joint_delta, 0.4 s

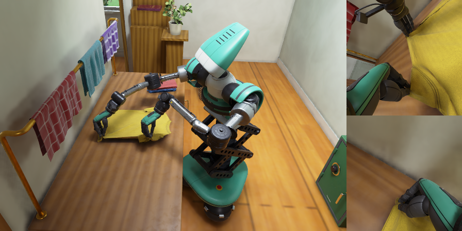R joints 89 29 -64 68 45 -67 69, 762 -165 844, 14 28 -95, 90 -44 0, 0, tips 16 39 125, 22 52 126, 3 47 124, -12 47 121, -28 49 109. L joints 98 25 -77 107 47 -93 53, 554 4 877, 8 23 -97, -95 30 0, 0, tips 13 -39 125, 21 -51 126, 3 -50 125, -12 -47 121, -28 -49 109. Torso joints 137. Base. Camera 994 914 1737, -44 -68 -59, -85 53 2

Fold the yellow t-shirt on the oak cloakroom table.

R539416453393474453425500t503531485i497480491m501494497r500501500l500500500 L439561528509490553568500t505466484i498520491m501509495r500500500l500500500 B500500500
